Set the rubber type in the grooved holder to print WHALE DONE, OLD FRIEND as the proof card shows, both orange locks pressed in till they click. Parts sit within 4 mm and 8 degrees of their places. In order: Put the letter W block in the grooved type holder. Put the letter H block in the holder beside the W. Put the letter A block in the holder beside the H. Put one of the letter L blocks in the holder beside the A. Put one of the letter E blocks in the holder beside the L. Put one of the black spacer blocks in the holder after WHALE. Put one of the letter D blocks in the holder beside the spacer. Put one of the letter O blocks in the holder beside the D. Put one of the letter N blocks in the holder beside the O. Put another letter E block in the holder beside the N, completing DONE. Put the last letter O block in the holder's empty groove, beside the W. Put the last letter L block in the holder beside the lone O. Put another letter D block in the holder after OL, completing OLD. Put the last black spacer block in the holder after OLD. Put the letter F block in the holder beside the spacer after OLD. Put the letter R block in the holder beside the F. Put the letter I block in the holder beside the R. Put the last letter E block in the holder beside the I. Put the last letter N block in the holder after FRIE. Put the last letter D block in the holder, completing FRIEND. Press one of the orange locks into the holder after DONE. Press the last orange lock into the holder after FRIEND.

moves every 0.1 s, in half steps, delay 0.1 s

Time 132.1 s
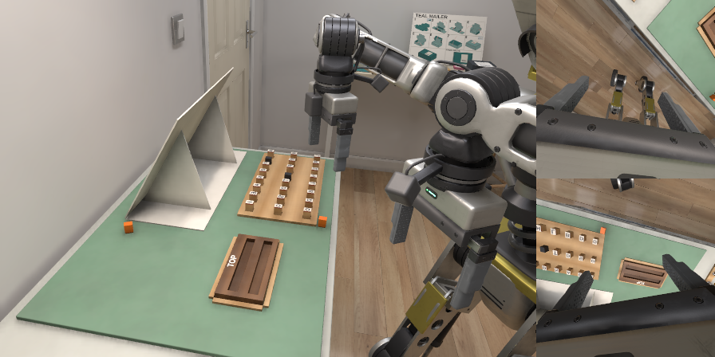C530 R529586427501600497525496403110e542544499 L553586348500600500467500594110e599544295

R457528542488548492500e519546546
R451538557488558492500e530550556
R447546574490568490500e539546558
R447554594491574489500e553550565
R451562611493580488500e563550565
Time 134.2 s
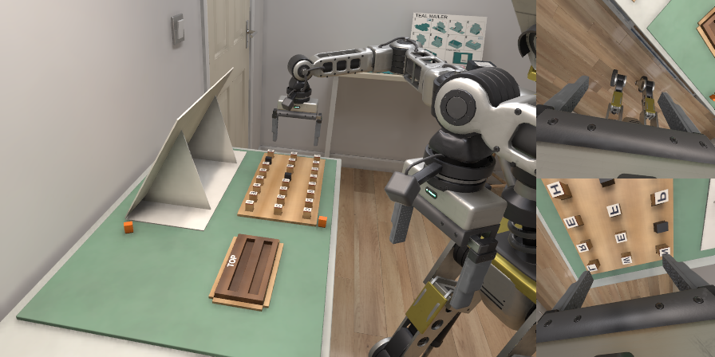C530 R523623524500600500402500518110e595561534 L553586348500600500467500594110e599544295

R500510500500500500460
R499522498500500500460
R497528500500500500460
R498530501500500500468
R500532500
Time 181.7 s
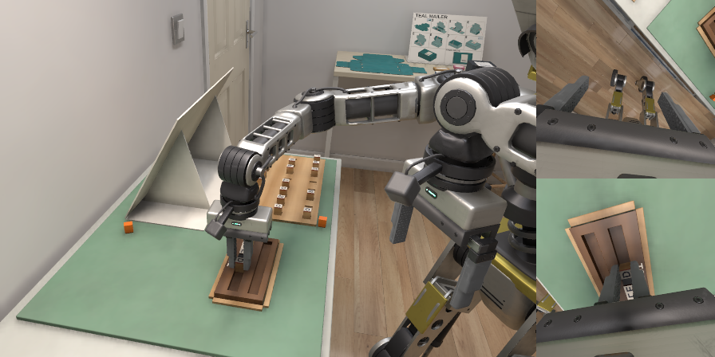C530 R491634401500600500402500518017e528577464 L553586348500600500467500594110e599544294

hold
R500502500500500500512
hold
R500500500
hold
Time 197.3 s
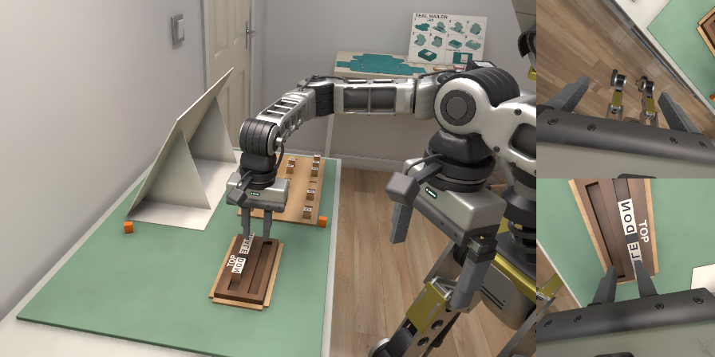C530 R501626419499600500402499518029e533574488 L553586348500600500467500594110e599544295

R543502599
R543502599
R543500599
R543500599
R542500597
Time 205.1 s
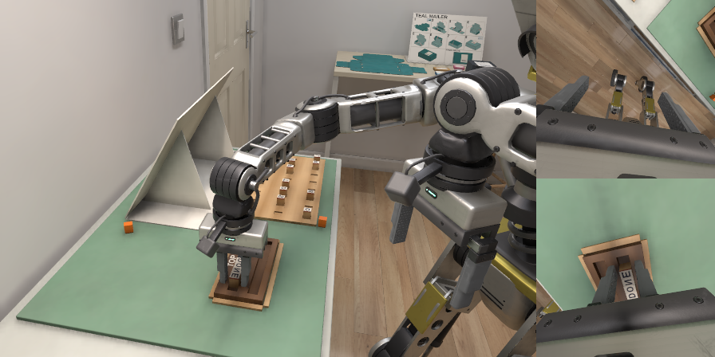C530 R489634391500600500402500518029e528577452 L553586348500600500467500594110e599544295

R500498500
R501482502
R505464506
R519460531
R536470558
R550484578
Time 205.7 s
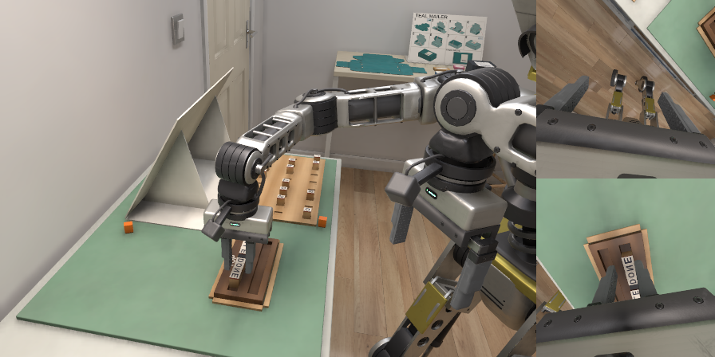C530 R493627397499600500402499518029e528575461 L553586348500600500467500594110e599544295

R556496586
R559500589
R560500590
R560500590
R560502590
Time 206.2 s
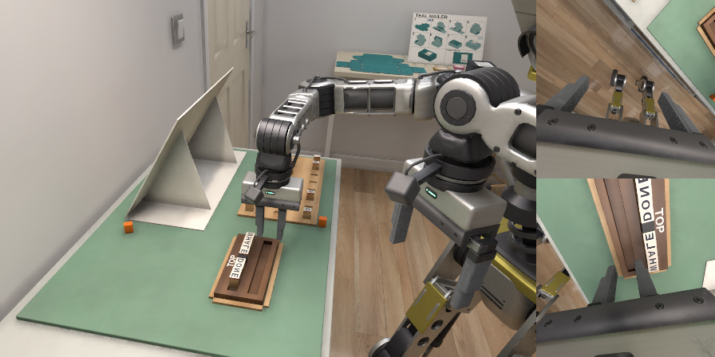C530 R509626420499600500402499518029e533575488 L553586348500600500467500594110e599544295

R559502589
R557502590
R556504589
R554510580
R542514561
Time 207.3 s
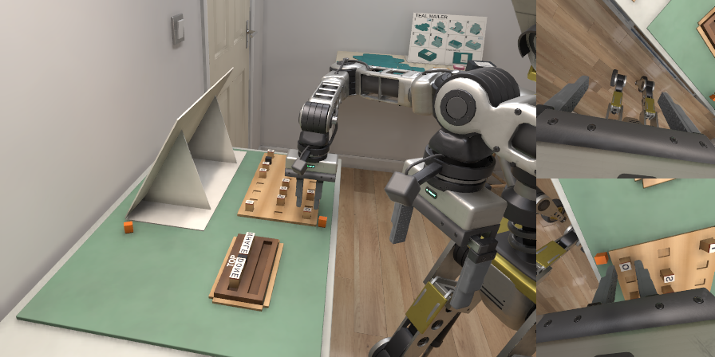C530 R528630449500600500402500518029e554572516 L553586348500600500467500594110e599544295

R502530499
R502528499
R500518500
R500510500
hold
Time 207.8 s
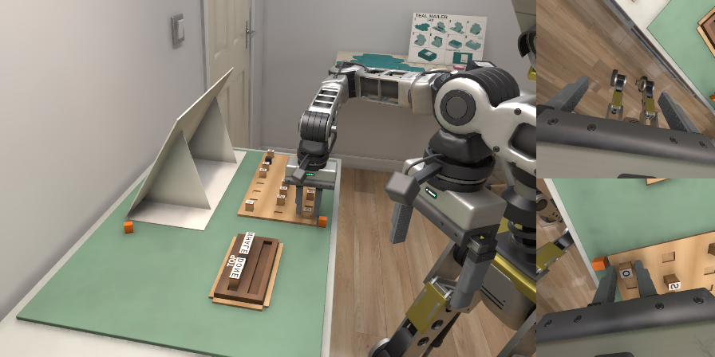C530 R528635449500600500402500518029e553574516 L553586348500600500467500594110e599544295

hold
R500500500500500500471
hold
hold
hold
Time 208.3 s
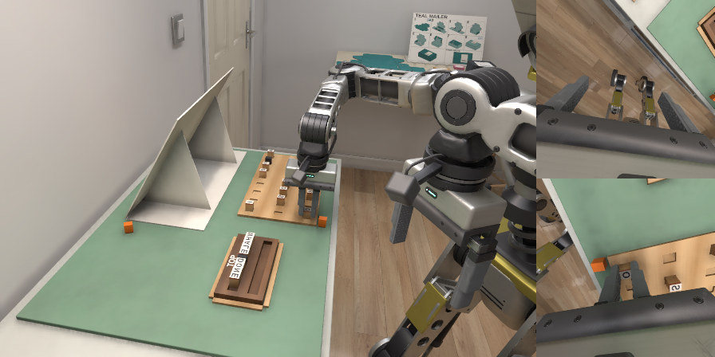C530 R528635449500600500402500518017e553574516 L553586348500600500467500594110e599544295

R500496500
R500484500
R497466500e498484501
R491448489
R480440475
R462458453
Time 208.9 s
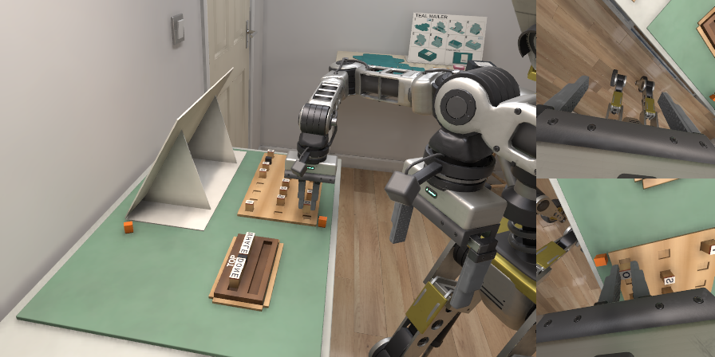C530 R526627447500600500402500518017e551571514 L553586348500600500467500594110e599544295

R447482435
R440498425
R439500424
R442508428
R447514435
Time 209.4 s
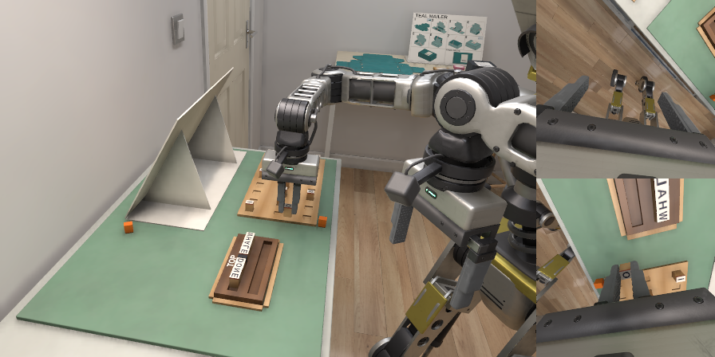C530 R512623430501600500402501518017e536574495 L553586348500600500467500594110e599544295

R460518450
R474518467
R487512484
hold
hold
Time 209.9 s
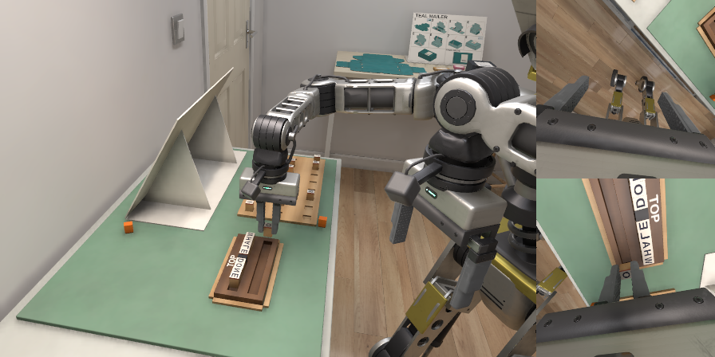C530 R504627420500600500402500518017e533575486 L553586348500600500467500594110e599544295

hold
hold
R500510500
R499518498
R499522498
R500522500
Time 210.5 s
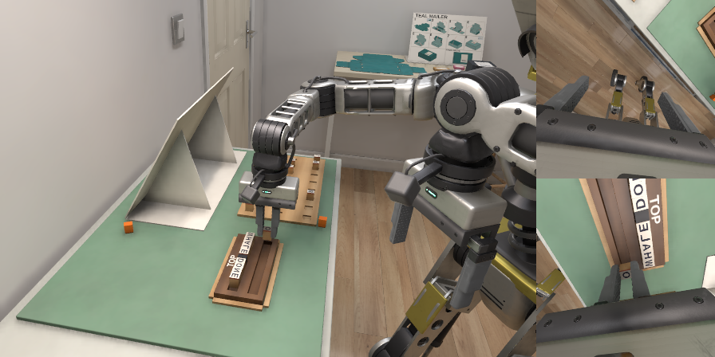C530 R504630420500600500402500518017e533577486 L553586348500600500467500594110e599544295

R500520500
R501518502
R501516502
R500512503
R500506503
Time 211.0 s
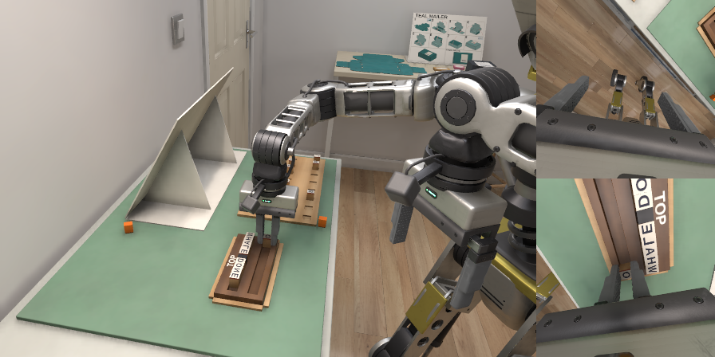C530 R504634420500600500402500518017e533579486 L553586348500600500467500594110e599544295

hold
hold
R500500500500500500512
hold
hold
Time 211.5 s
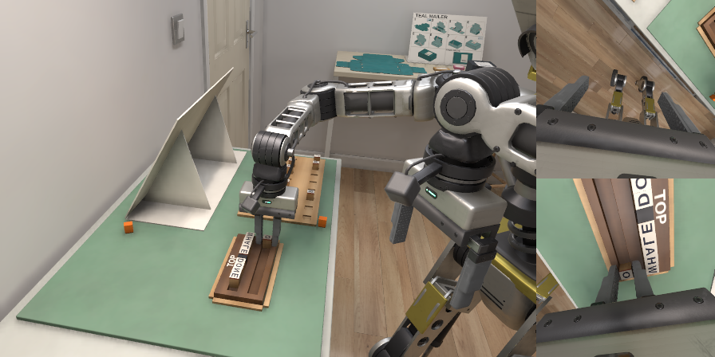C530 R504635420500600500402500518029e533579487 L553586348500600500467500594110e599544295

hold
R500496500
R501480502
R503464507e499478508
R512462537
R524470571
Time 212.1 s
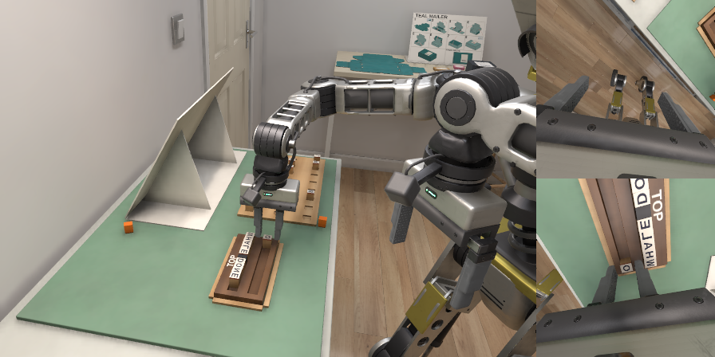C530 R506629424500600500402500518029e534575490 L553586348500600500467500594110e599544295

R533484592
R536494599
R536500602
R536500602
R536502602
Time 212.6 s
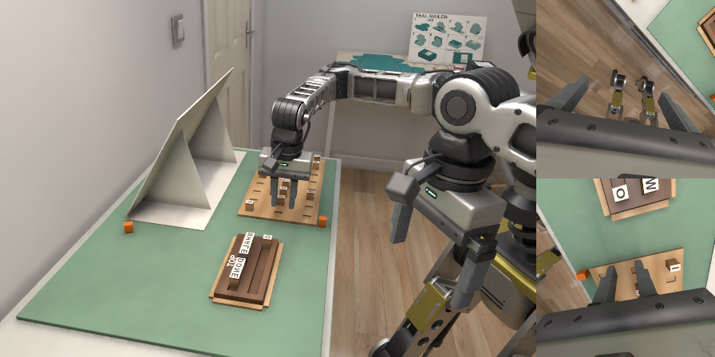C530 R515626450499600500402500518029e550572513 L553586348500600500467500594110e599544295

R536500602
R536500602
R536500602
R537500604
R537500604
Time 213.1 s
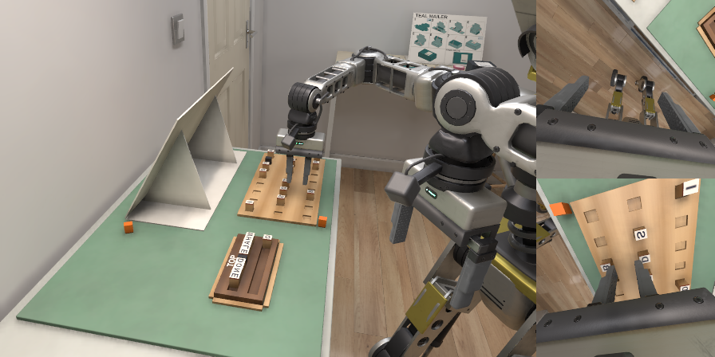C530 R525627477499600500402500518029e574564529 L553586348500600500467500594110e599544295

R536500602
R536500602e589472518
R536500602e590476513
R536500602e585478506
R537504601e575480501
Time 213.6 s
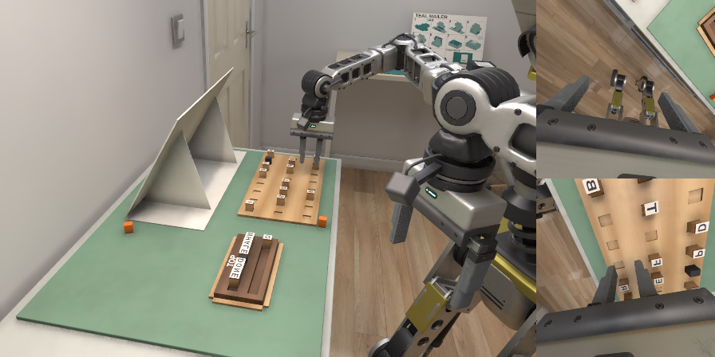C530 R534627504500600500402500518029e599556534 L553586348500600500467500594110e599544295

R534508593e563484498
R526512574
R517514550
R507510525
R503504507
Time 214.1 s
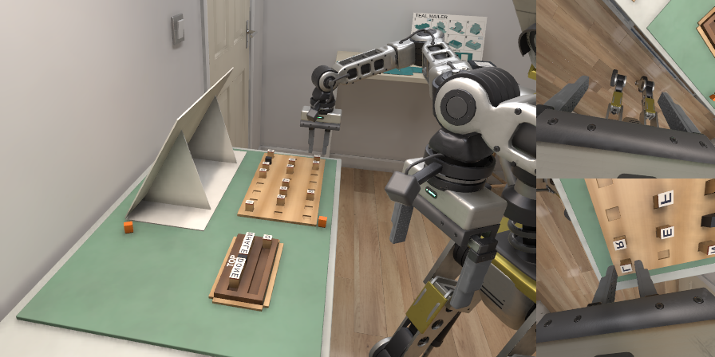C530 R540629521500600500402500518029e609554533 L553586348500600500467500594110e599544294

hold
hold
R500516500
R500530500
R497528500
R497518500
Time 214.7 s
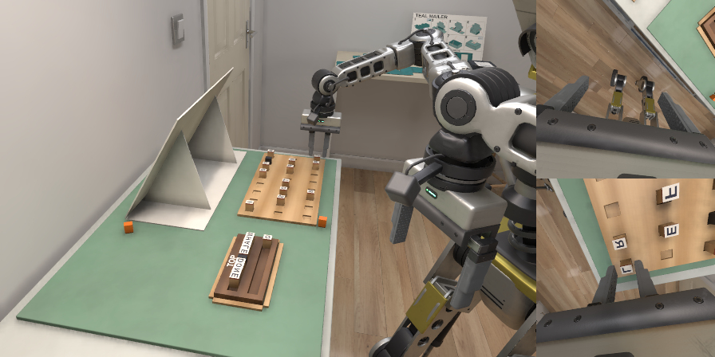C530 R541633521500600500402500518029e607554533 L553586348500600500467500594110e599544294

R500510500
hold
hold
R500498500500500500471
hold
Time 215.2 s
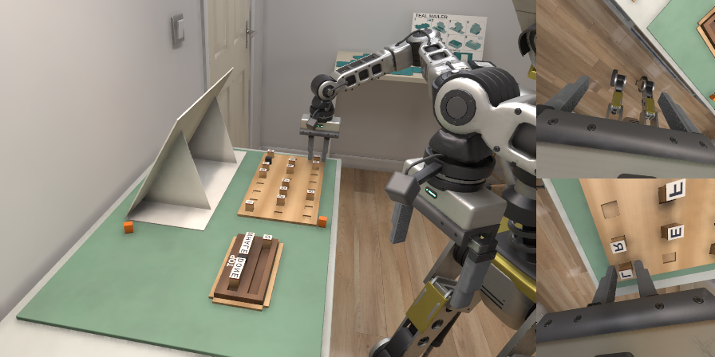C530 R540635521500600500402500518029e607554533 L553586348500600500467500594110e599544294

hold
hold
R500498500
R500482500
R499462496
R492446478
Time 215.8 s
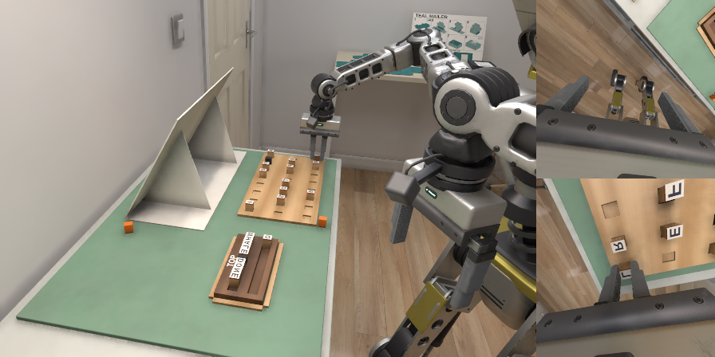C530 R540632521500600500402500518017e608553533 L553586348500600500467500594110e599544294

R485442456e490504500
R475462430e467514504
R467486411e441518504
R464498401e427522502
R465502400
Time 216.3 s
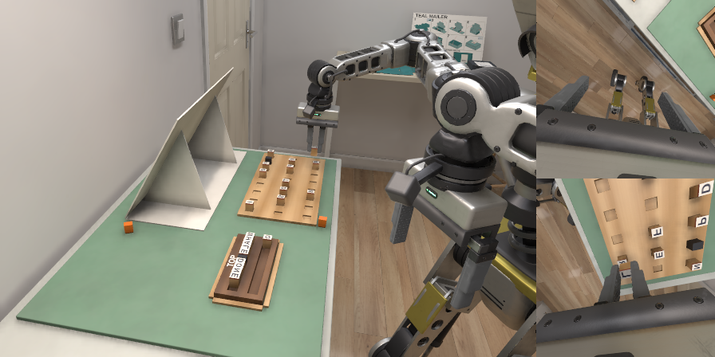C530 R534623505500600500402500518017e597557534 L553585348500600500467500594110e599544295

R465500400
R467502401
R465502400
R465500400
R465500400
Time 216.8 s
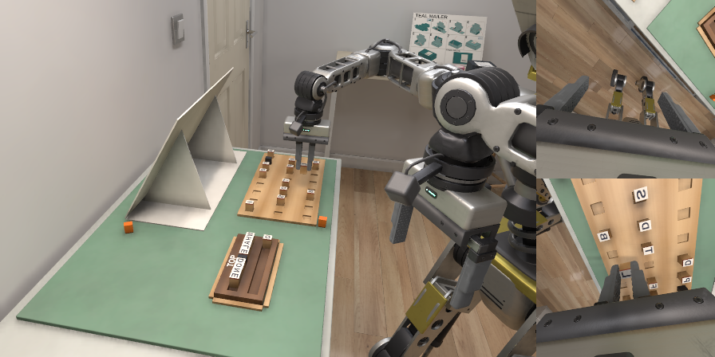C530 R525623478500600500402500518017e573564529 L553586348500600500467500594110e599544295

R465500400
R464500401
R464500401
R465500400e420520426
R465500400e426512421
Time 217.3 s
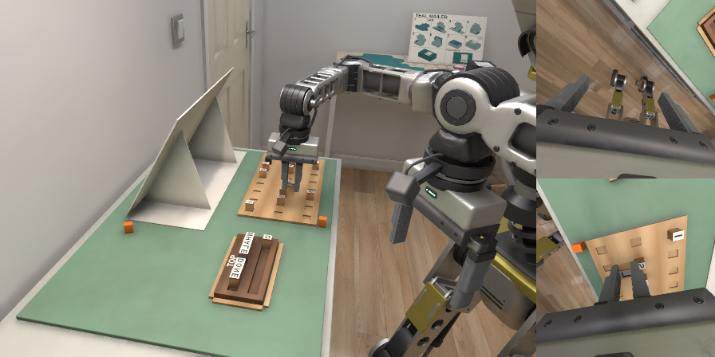C530 R516623451500600500402500518017e549572512 L553586348500600500467500594110e599544295

R467500401
R467500401
R466506404
R468512410
R478518431
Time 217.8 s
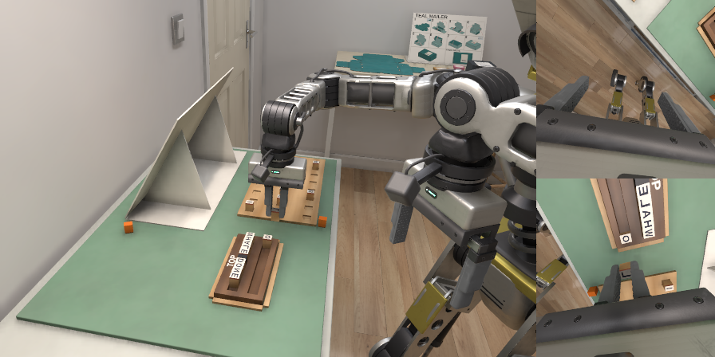C530 R507624425500600501402500518017e534575489 L553586348500600500467500594110e599544295

R484518454
R491512479
hold
hold
hold
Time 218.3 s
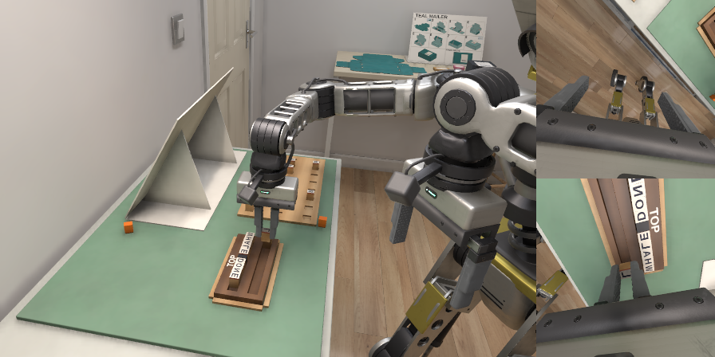C530 R504627417500600500402500518017e532576483 L553586348500600500467500594110e599544295

R500500500
R500502500
R500508500
R500516500
R500522500
R500522500
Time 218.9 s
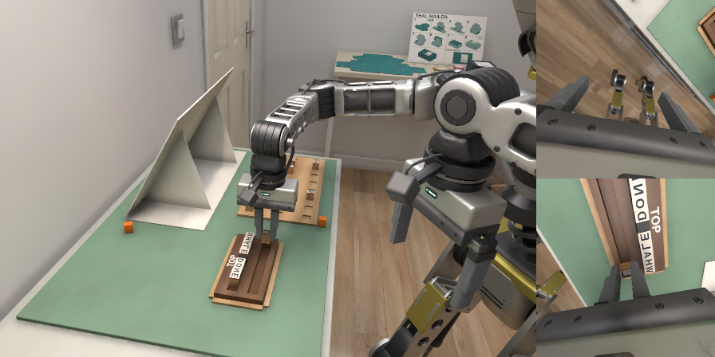C530 R504629417500600500402500518017e532578483 L553586348500600500467500594110e599544294

R500520500
R500518500
R500514503
R501512504
hold
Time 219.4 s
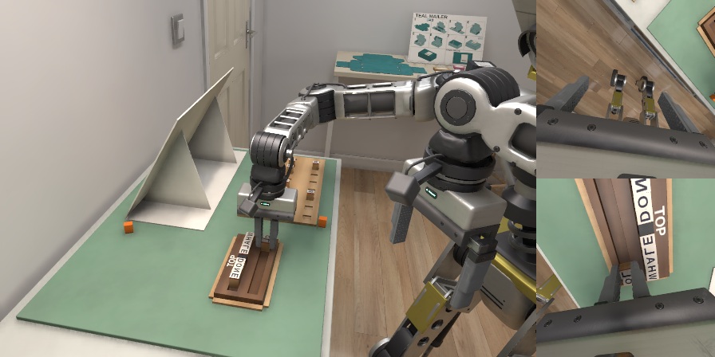C530 R504634417500600500402500518017e532579483 L553586348500600500467500594110e599544294

hold
hold
R500500500500500500512
hold
hold
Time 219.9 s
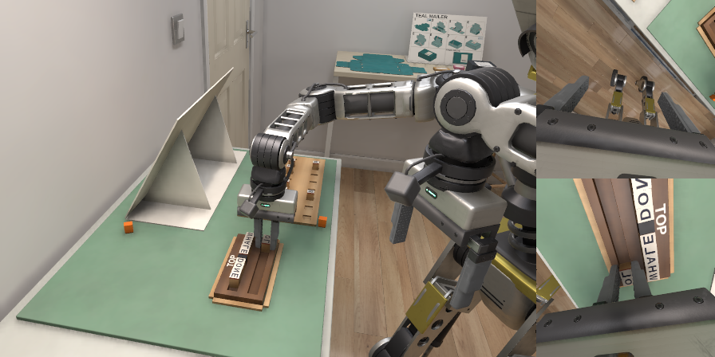C530 R504634417500600500402500518029e532580483 L553586348500600500467500594110e599544294

hold
R500492500
R501474502
R503462520
R507464551
R513476580
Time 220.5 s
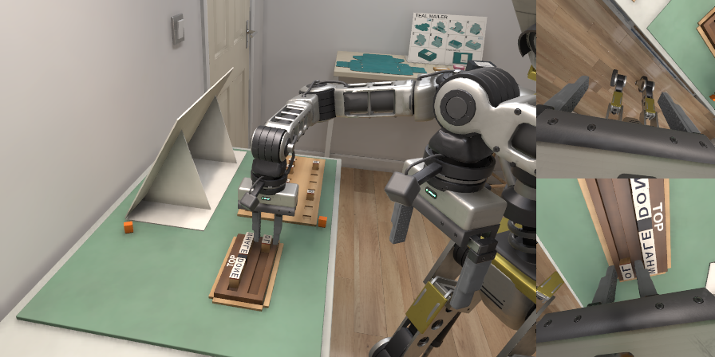C530 R504629420500600500402500518029e534577488 L553586348500600500467500594110e599544294

R517490594
R519498600
R519500600
R519500600
R519500600
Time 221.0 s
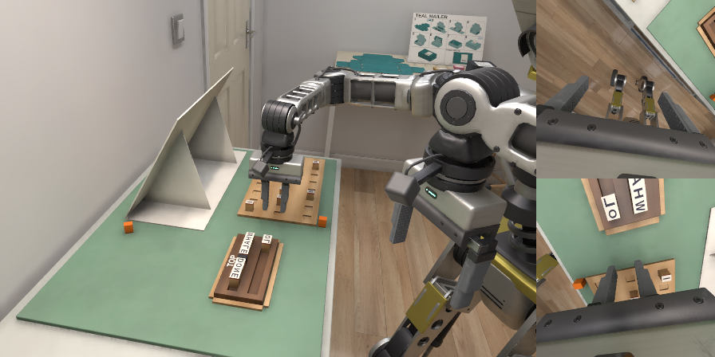C530 R509627445500600500402500518029e547573510 L553586348500600500467500594110e599544294

R519502600
R517506597
R515512583
R512514560
R508512535
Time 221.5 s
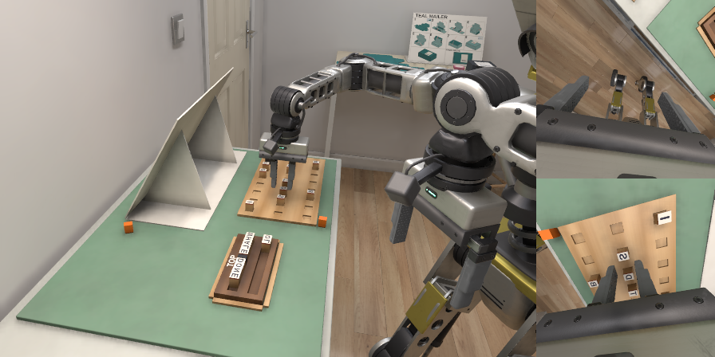C530 R514628470500600500402500518029e563569524 L553586348500600500467500594110e599544294

R501506514
hold
hold
hold
R500516500
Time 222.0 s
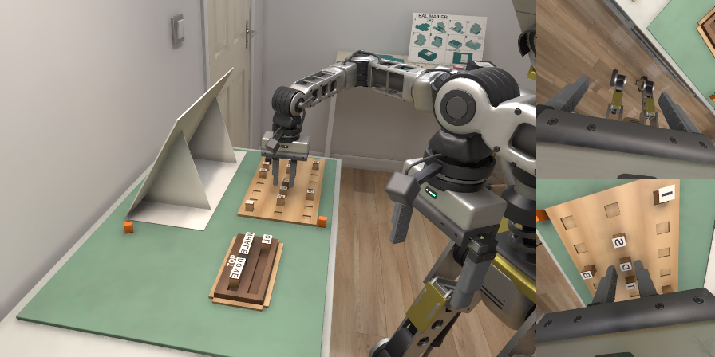C530 R514629473500600500402500518029e564568524 L553586348500600500467500594110e599544294

R500530500
R502530499
R500520500
hold
R500502500
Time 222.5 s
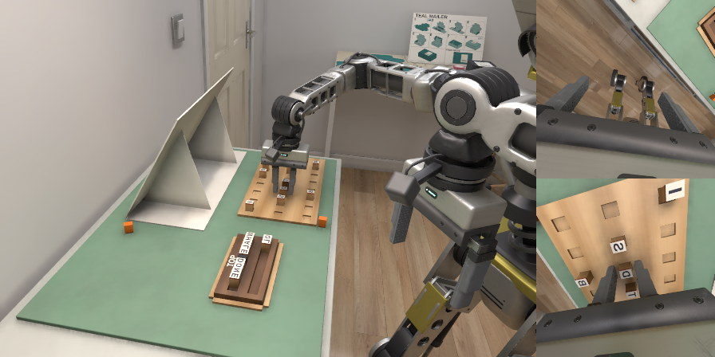C530 R514635473500600500402500518029e564569524 L553586348500600500467500594110e599544294

hold
R500500500500500500471
R500500500
hold
hold
R500488500
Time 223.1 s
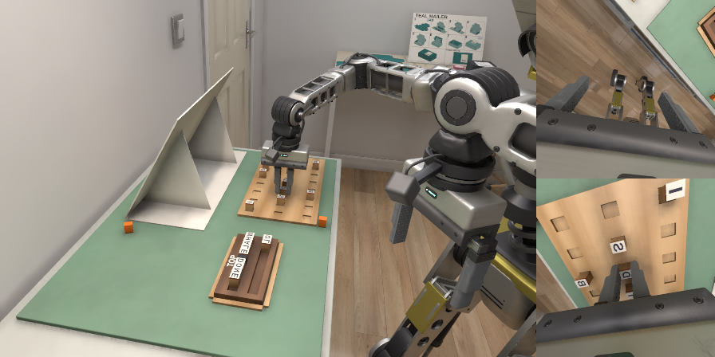C530 R514635473500600500402500518017e564569524 L553586348500600500467500594110e599544294

R500468500
R497450484
R492442458
R487452426
R482476404e428510445
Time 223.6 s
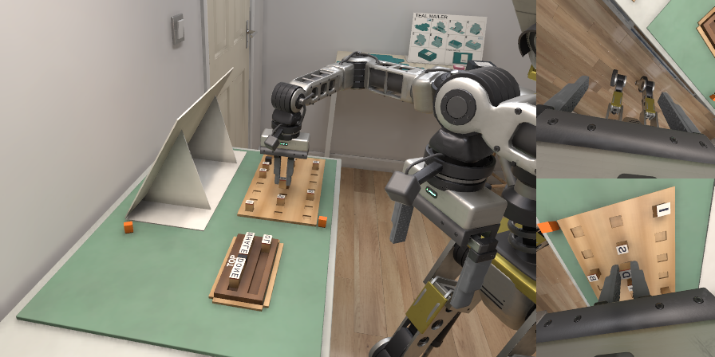C530 R513624464500600500402500518017e558570520 L553586348500600500467500594110e599544294

R479496391e423512433
R479500388
R481502387
R479502388
R479502388
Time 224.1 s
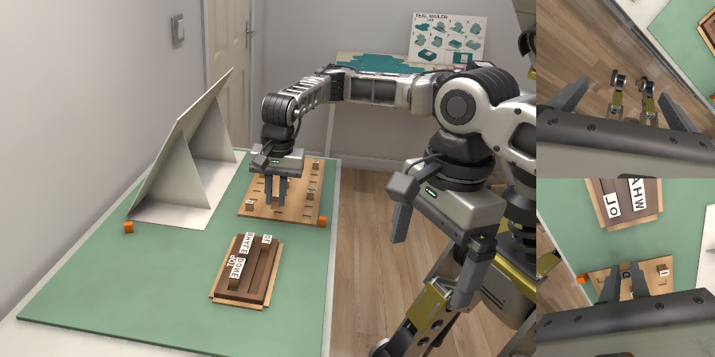C530 R507623435500600500402500518017e539574499 L553586348500600500467500594110e599544295

R479506391
R483514406
R489520432
R491516461
R496508485
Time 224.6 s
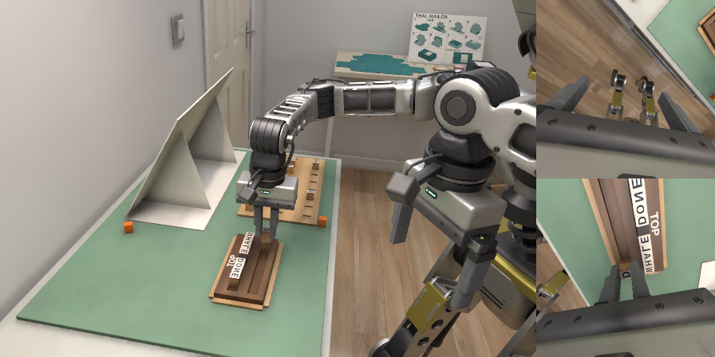C530 R503626413500600500402500518017e531576480 L553586348500600500467500594110e599544295

R500502497
hold
hold
R500510500
R500518500
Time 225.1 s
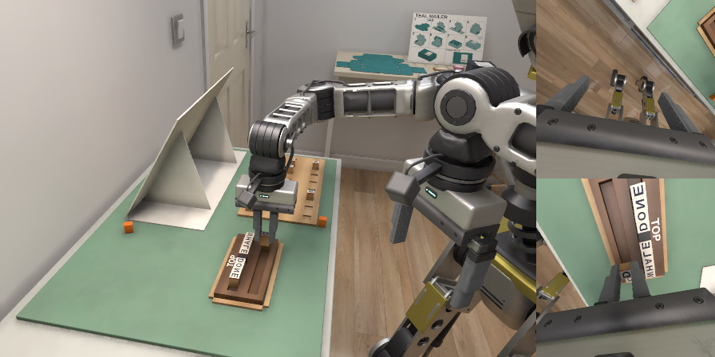C530 R503627413500600500402500518017e531577480 L553586348500600500467500594110e599544294

R500522500
R500522500
R500520500
R498518501
R500514503
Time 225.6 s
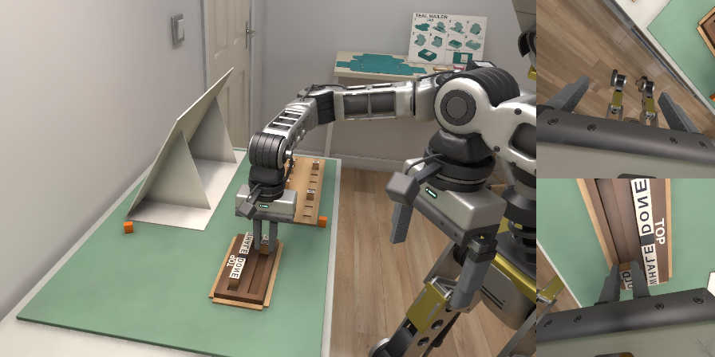C530 R503633413500600500402500518017e531579480 L553586348500600500467500594110e599544294

R501512504
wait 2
R500500500
hold
R500500500500500500512
hold
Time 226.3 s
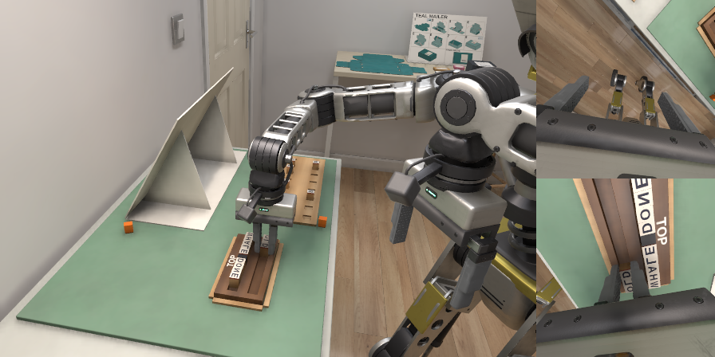C530 R503634414500600500402500518017e531580480 L553586348500600500467500594110e599544294

hold
hold
R500498500
R500482500
R501464507
R499462537
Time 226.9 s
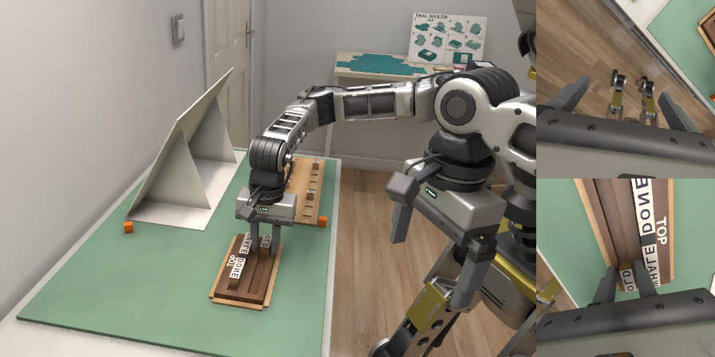C530 R503632414500600500402500518029e531578481 L553586348500600500467500594110e599544294

R500470570
R501484594
R500494602
R502500604
R503500606
